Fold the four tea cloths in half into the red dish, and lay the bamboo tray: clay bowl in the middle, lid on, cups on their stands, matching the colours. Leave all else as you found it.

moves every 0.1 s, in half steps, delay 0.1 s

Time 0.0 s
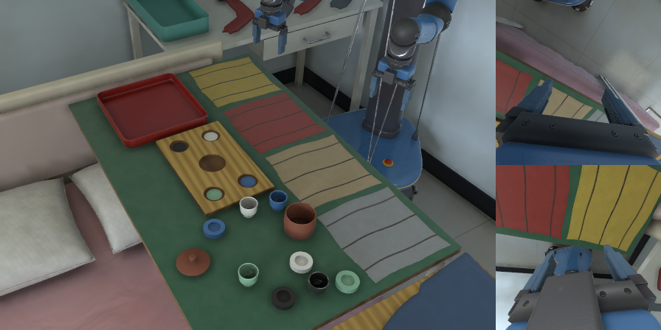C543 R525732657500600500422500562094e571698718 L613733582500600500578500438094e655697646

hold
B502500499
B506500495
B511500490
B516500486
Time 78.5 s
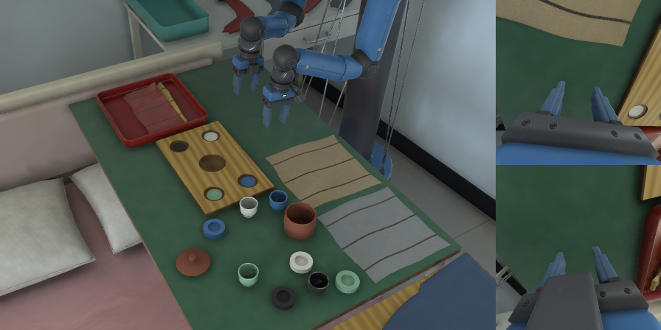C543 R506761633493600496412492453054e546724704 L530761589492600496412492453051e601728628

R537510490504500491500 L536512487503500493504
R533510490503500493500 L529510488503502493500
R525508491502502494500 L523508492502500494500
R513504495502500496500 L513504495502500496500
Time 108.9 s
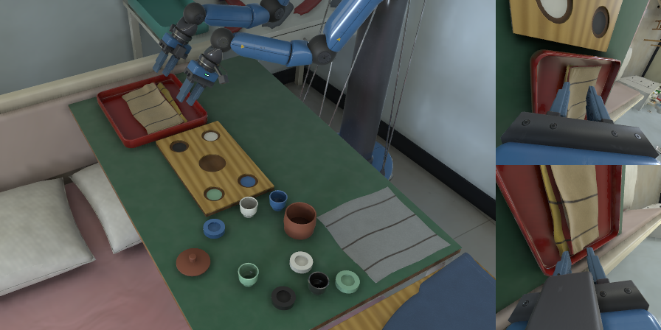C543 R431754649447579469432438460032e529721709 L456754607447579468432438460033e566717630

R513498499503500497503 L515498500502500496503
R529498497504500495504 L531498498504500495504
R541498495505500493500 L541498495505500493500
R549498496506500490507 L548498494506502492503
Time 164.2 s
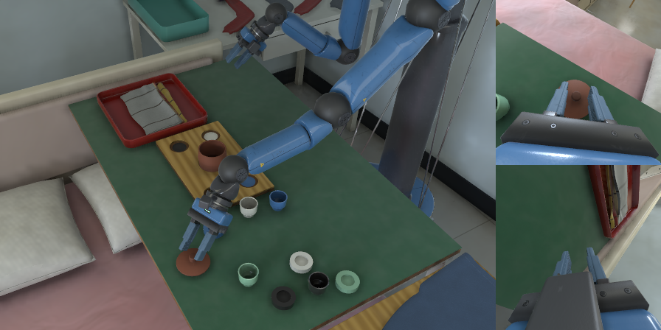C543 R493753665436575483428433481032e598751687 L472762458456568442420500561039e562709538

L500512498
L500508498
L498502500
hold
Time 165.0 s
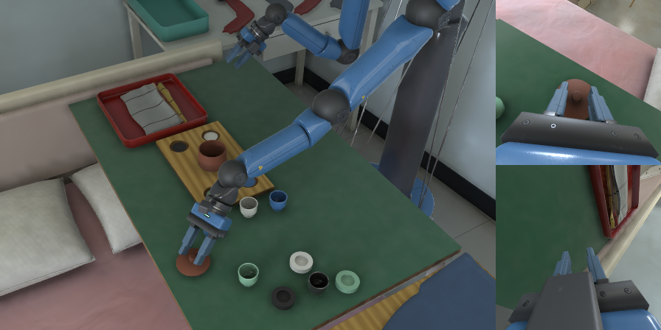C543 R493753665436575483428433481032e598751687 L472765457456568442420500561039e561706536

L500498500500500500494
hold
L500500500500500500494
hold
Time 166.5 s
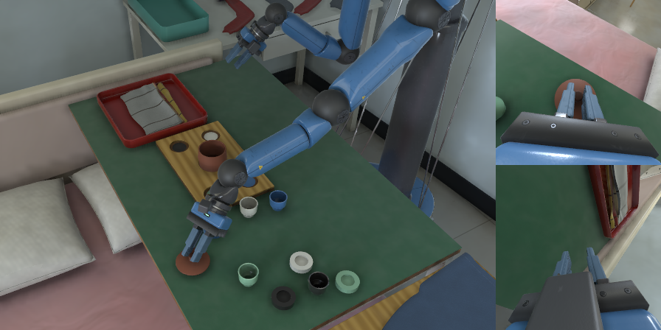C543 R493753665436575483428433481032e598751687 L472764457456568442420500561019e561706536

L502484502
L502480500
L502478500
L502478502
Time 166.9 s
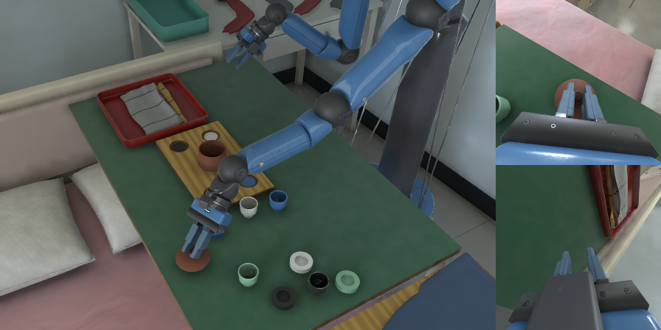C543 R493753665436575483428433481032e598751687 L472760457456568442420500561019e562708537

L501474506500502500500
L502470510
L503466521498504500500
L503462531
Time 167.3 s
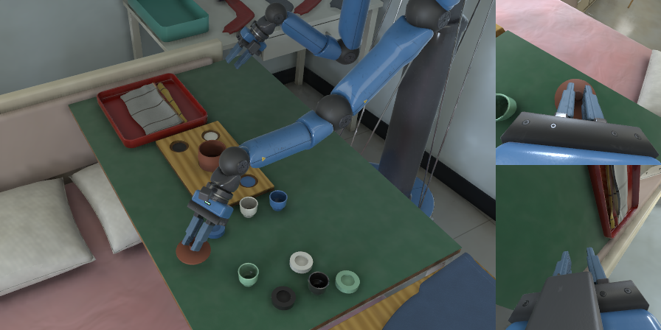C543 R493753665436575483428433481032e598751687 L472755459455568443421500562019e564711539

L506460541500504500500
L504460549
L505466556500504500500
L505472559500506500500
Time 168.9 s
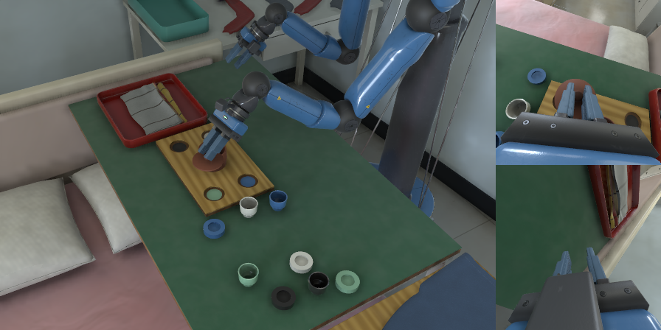C543 R493753665436575483428433481032e598751687 L478738526442568456439500580019e579737569

L505504574500508500500
L504504565500508500500
L504504553500508500500
L502504541500508500500
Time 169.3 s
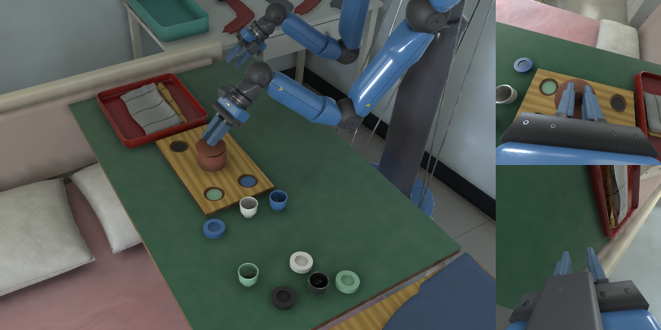C543 R493753665436575483428433481032e598751687 L479739541439568459444500583019e582740575

L502506527500506500500
L501506518500504500500
L500506512
L498506510500502500500
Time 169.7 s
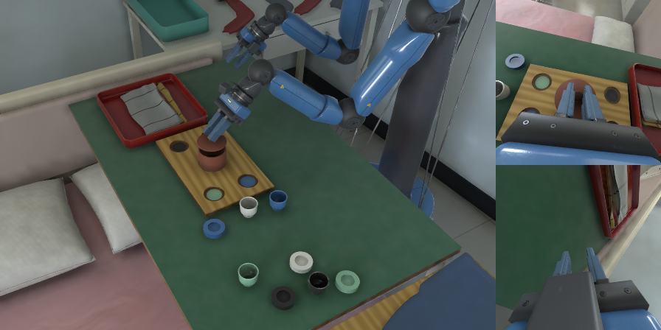C543 R493753665436575483428433481032e598751687 L479741547438568462448500585019e584741577

L501506508
L501506506
L499506504
L500508502500502500500
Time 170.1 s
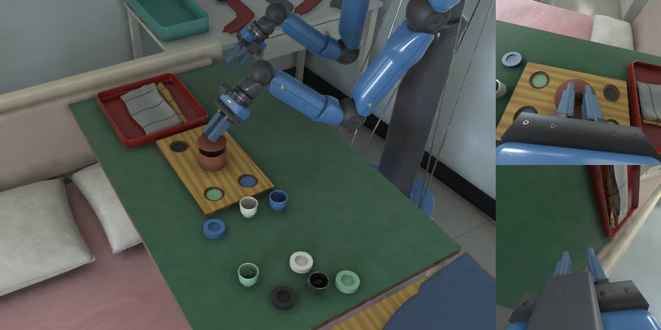C543 R493753665436575483428433481032e598751687 L479742548437568462448500586019e585742578

L502506502
L502504502
L500502500
hold
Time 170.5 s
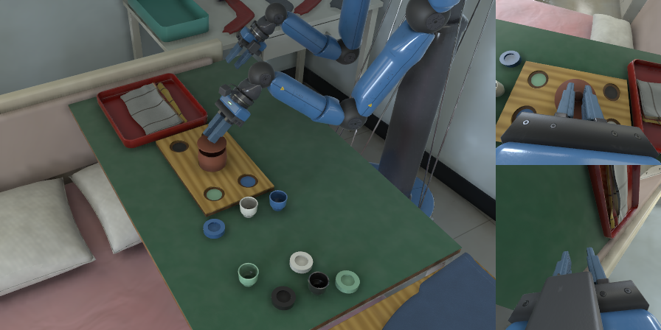C543 R493753665436575483428433481032e598751687 L479744549437568463449500586019e586742578

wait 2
L502500502
L502502502
L502506500
L502506500
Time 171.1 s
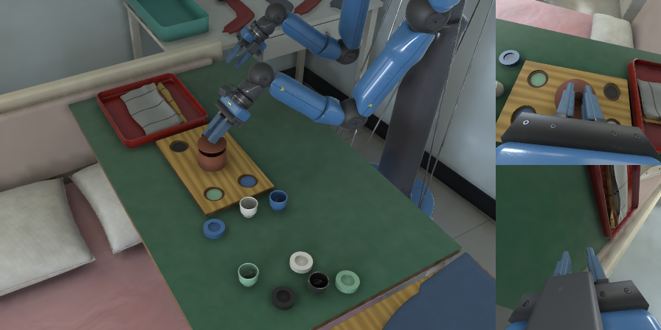C543 R493753665436575483428433481032e598751687 L479744549437568463449500586019e586742578

L500506500
L500508500
L502508500
L502506500
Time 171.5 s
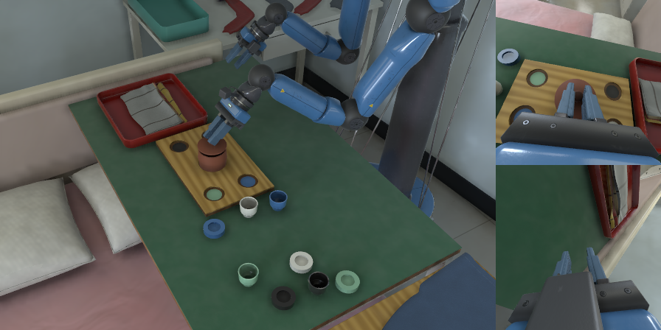C543 R493753665436575483428433481032e598751687 L479746549437568463449500586019e587742578

L500506500
L500508500
L500506500
L500504500
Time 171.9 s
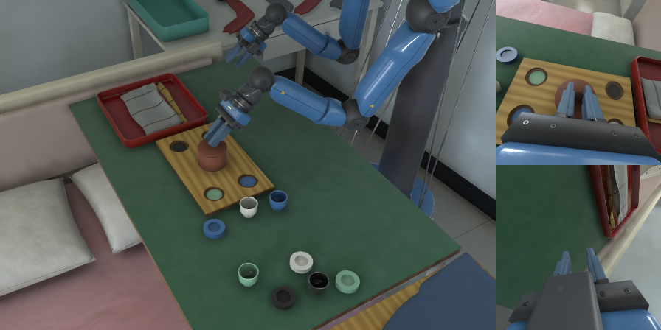C543 R493753665436575483428433481032e598751687 L479748549437568463449500586019e588743578

hold
L502500500
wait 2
L500500500
L500502500
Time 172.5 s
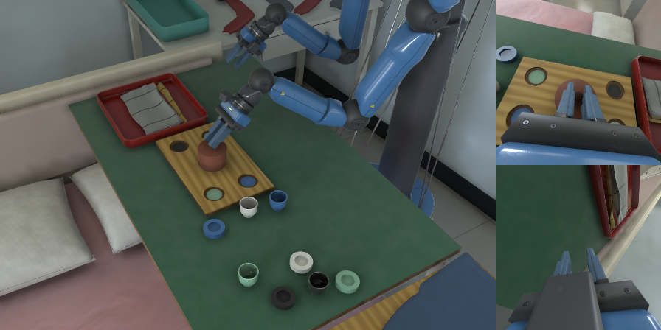C543 R493753665436575483428433481032e598751687 L479749549437568463449500586019e588743578

L500502500
L500502500
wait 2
L500502500500500500524
hold
L500500500
L500498500
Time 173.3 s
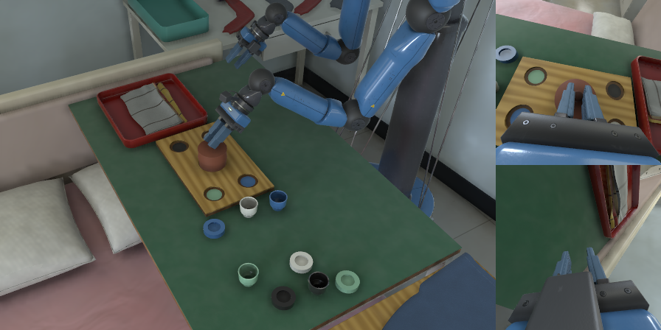C543 R493753665435574483428433481032e598751687 L479749549437568463449500586019e588743578

L502492500500500498500
L504484501501500496526
L504476501503498496500
L506474501
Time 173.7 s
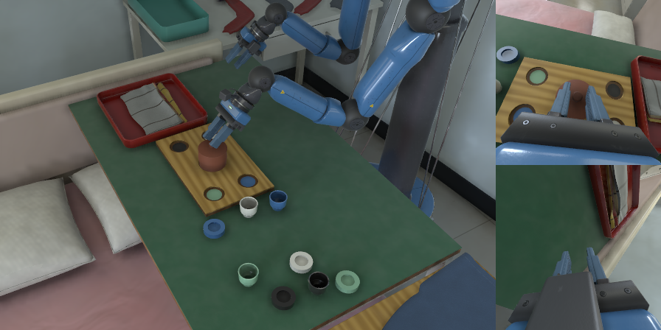C543 R493753665436575483428433481032e598751687 L480747549438569463449500586038e587743578

L504476501500498498500
L504482499
L502488500500500498500
hold
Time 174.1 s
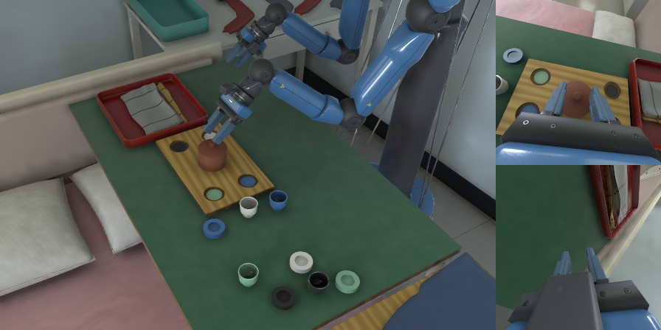C543 R493753665436575483428433481032e598751687 L481742549440570463448500585045e585741578

hold
hold
L506500487502496498503
L510500473502494498504
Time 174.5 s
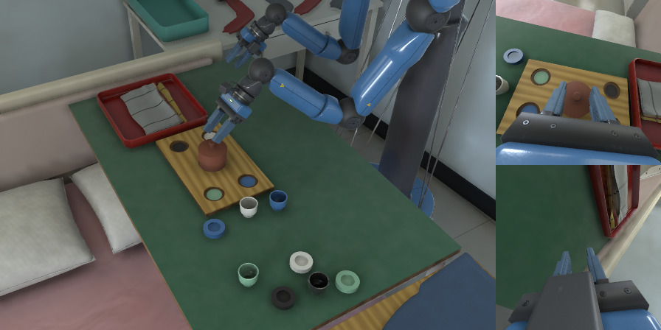C543 R493753665436575483428433481032e598751687 L481742549440571463448500585045e584741578

L513500466502494498500
L516500462503494496506
L519498456503492496500
L520498452505492495503
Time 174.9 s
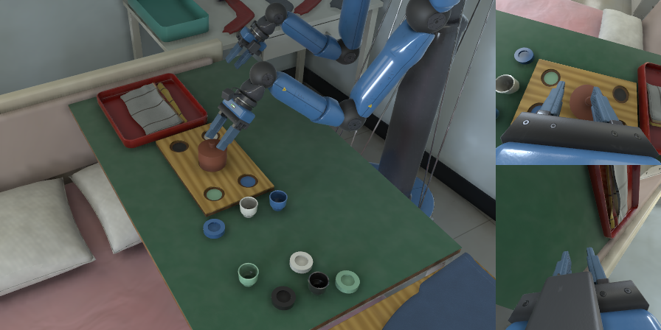C543 R493753665436575483428433481032e598751687 L484742541444573461443500582051e584741575

L520500449505490495500
L523502445505490495500
L525502441505490495500
L526500437505488495506
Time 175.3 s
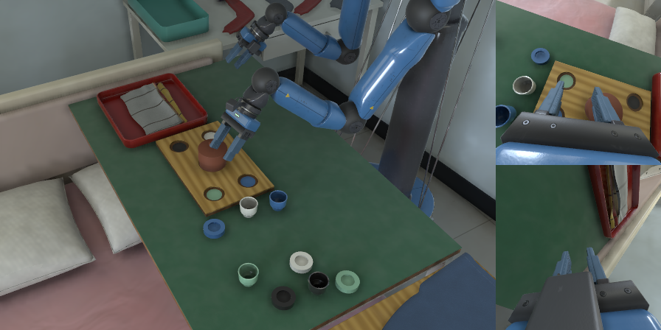C543 R493753665436575483428433481032e598751687 L489742529449577461438499578054e584740571

L526500435503488494500
L529500432503488492503
L529500430505488493500
L530500428505486493503
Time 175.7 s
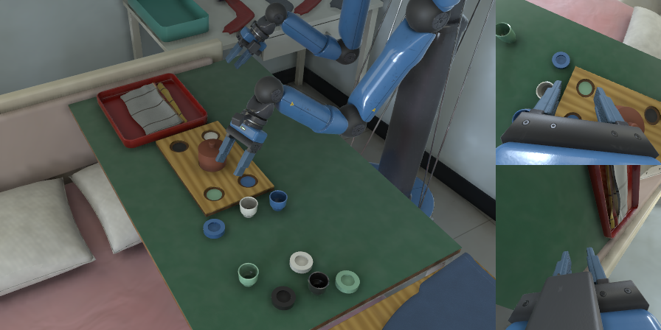C543 R493753665436575483428433481032e598751687 L495743514457580459431500572063e583739565

L532500426505486493500
L532500424505486495500
L535502420507488495500
L535502418507488495500
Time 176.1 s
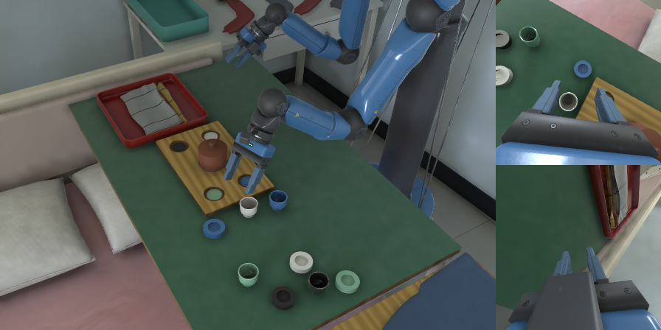C543 R493753665436575483428433481032e598751687 L502743497465584459424500565066e581736557

L536502414505488497500
L538506411505488497503
L539508409505488497500
L538508411505490497504
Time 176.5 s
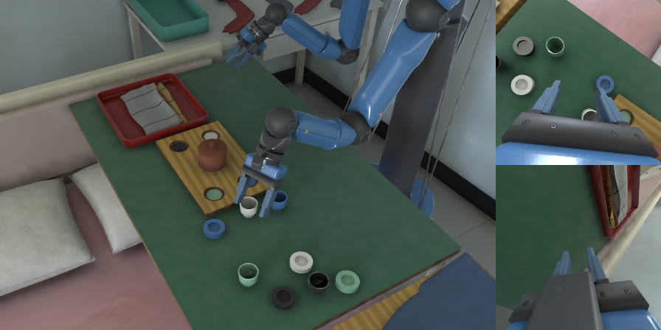C543 R493753665436575483428433481032e598751687 L510744478471587460418499557066e581732547

L538510413507490497500
L538512415507488497505
L535512420505488495500
L530512428505490497506
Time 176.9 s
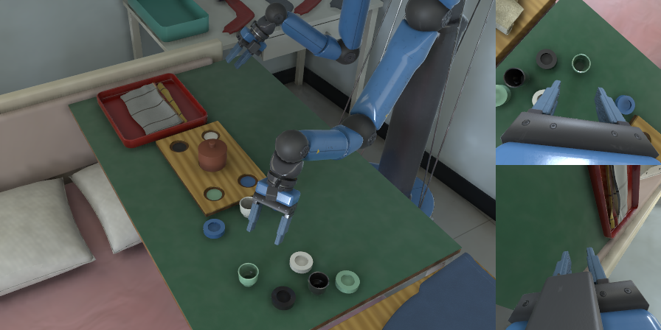C543 R493753665435574483428433481032e598751687 L518747458477590462413499550066e582726536

L526512435505490497500
L523512441505490497500
L520512449503492496500
L517512456502492498500
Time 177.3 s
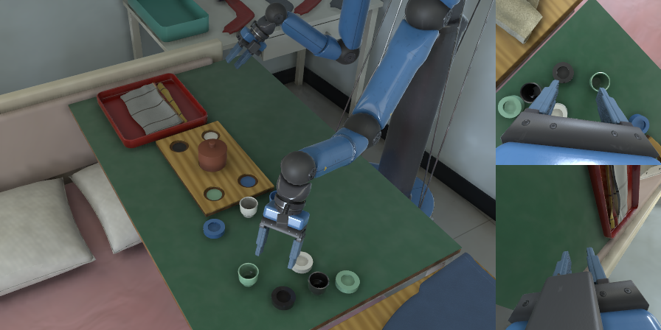C543 R493753665435574483428433481032e598751687 L524750444482592464410500543072e581718527

L512514463
L509516469500496500500
L508518473500498498500
L508518477502498498500
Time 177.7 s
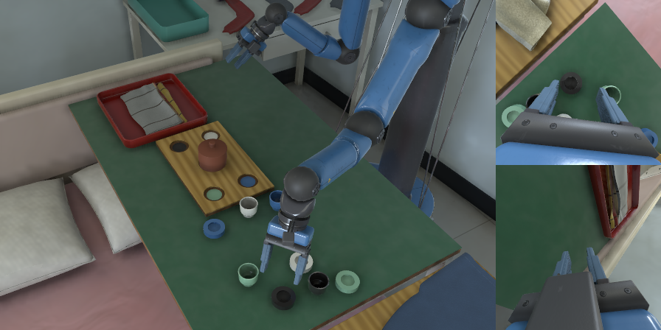C543 R493753665436575483428433481032e598751687 L526754436485592465408500540072e581712522

L505516481
L504518485500498500500
L504516488
L502512490500498500500
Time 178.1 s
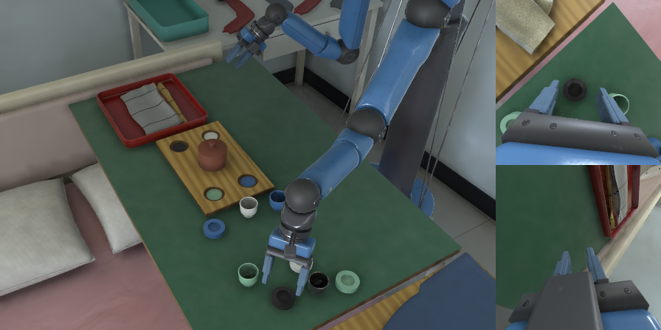C543 R493753665436575483428433481032e598751687 L527758432486593466408500539072e581708518

L501506494
hold
hold
hold
L500504500
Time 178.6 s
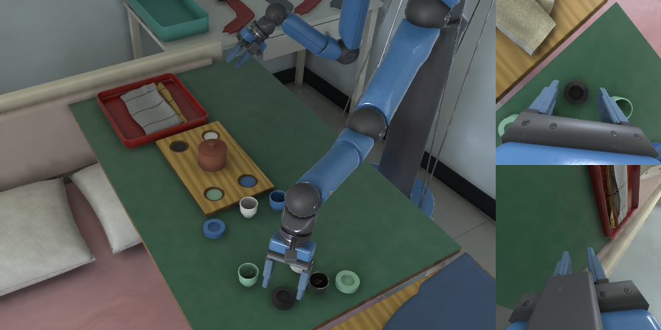C543 R493753665436575483428433481032e598751687 L528759431486593465408500538072e581706517

L500508498
L499510496
L500512498
L500516500
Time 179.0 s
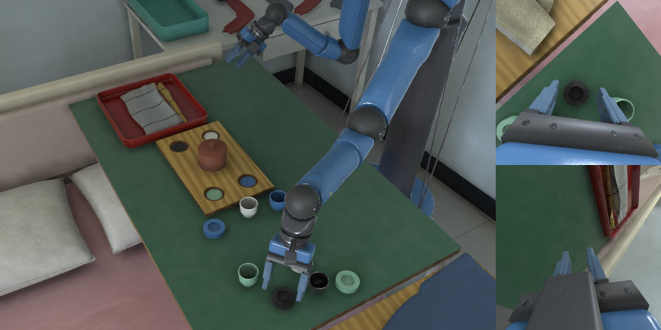C543 R493753665436575483428433481032e598751687 L527761430486593465408500538072e581705517

L500518500
L500516500
L500516500
L500514500
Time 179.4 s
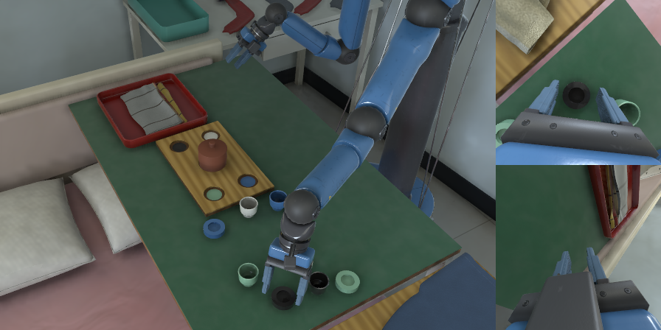C543 R493753665436575483428433481032e598751687 L527765430486593465408500538072e581705517

L500514500
L500512500
L500510500
L500508500
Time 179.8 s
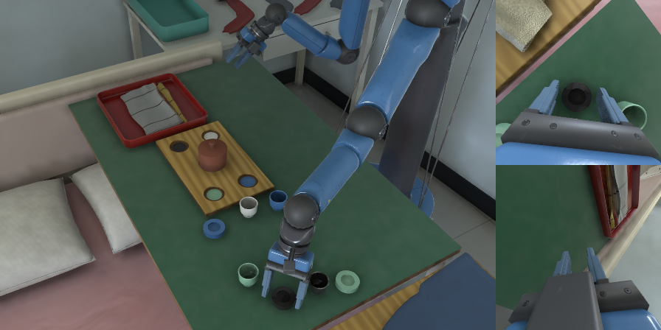C543 R493753665436575483428433481032e598751687 L527768430486593465408500538072e580704516

L500506500
hold
hold
L500500500500500500494
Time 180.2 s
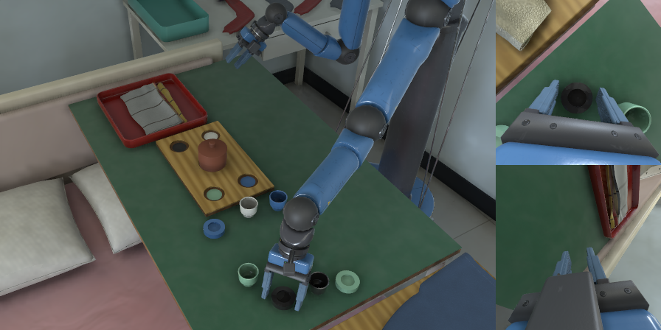C543 R493753665436575483428433481032e598751687 L527770430486593465408500538072e580704516

hold
hold
hold
L500498500500500500494
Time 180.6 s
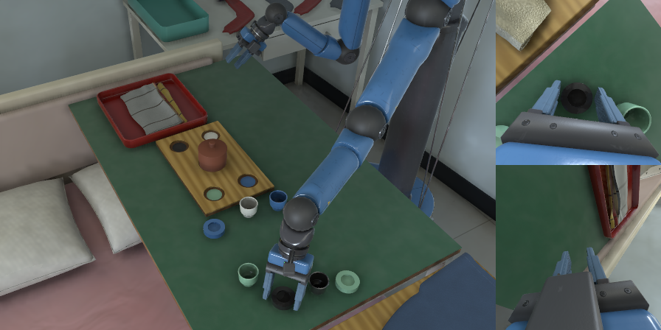C543 R493753665436575483428433481032e598751687 L527770430486593465408500538066e580703516

hold
L502500500500500500494
L502500500
hold
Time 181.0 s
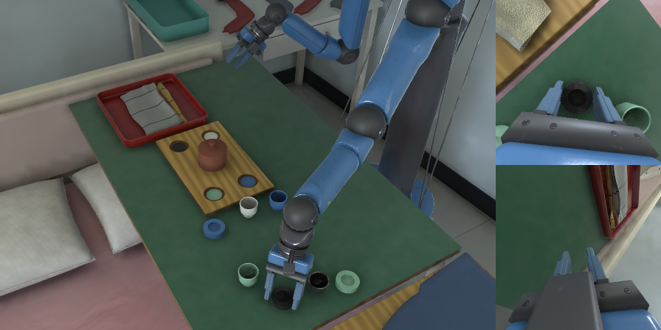C543 R493753665436575483428433481032e598751687 L527769430486593465408500538058e580703516

hold
L500500500500500500494
hold
L500494500
L500488500
L500482500
L500480500
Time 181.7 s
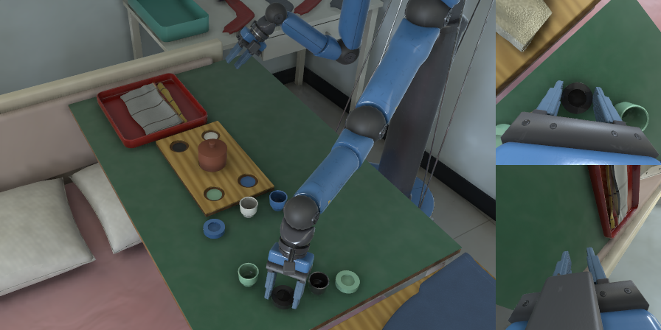C543 R493753664436575483428433481032e598751687 L528768430486593466408500538057e580704516

L500480500
L500480502
L500480502
L500478500
